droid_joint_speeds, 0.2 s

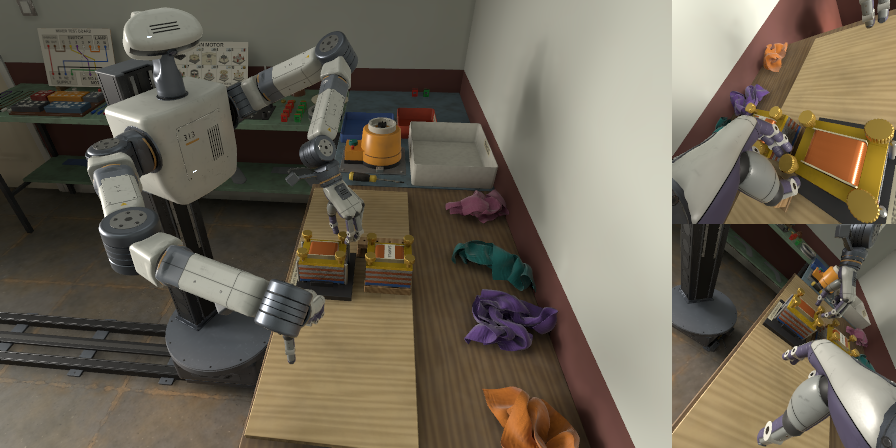R joints 92 34 -95 39 130 -100 -106, 628 -298 143, 0 0 -100, -41 91 0, 96, tips 15 -10 123, 24 103 125, 6 105 125, -10 40 66, -21 39 60. L joints 119 21 -126 109 68 -48 85, 549 27 132, -1 0 -100, -97 26 1, 34, tips 15 -22 124, 24 -71 125, 6 -71 125, -10 -40 66, -21 -39 59. Torso joints 614. Base. Camera 963 -698 807, -41 68 -61, 86 50 -2

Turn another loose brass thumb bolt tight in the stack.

[0.00, 0.00, 0.00, 0.00, 0.00, 0.00, 0.00, 0.00, 0.000, 0.000, 0.000, 0.000, 0.000, 0.000, 0.000, 0.000, 0.000, 0.000, 0.000, 0.000, 0.000, 0.000, 0.000, -0.14, -0.52, 0.26, -0.30, 0.41, -1.42, 1.72, 0.64, 0.000, 0.000, 0.000, 0.000, 0.000, 0.000, 0.000, 0.000, 0.000, 0.000, 0.000, 0.000, 0.000, 0.000, 0.000, 0.000, 0.000, 0.000, 0.00]
